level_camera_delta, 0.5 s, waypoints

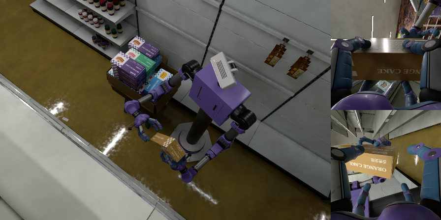R -28 1486 487, 66 30 -69, 36 68 64, 153, tips 0 -86 179, 86 0 179, 0 87 179, -86 0 179. L 101 1454 350, -55 -59 59, 23 57 79, 115, tips 0 71 178, 68 3 179, -3 -63 178, -66 -1 178. Camera 2510, 4 91 42, 100 -5 0

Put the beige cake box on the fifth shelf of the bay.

R501504500496500496523t500488500i511500500m500511500r489500500 L500499501490489512484t500488499i483488497m514515497r516512497
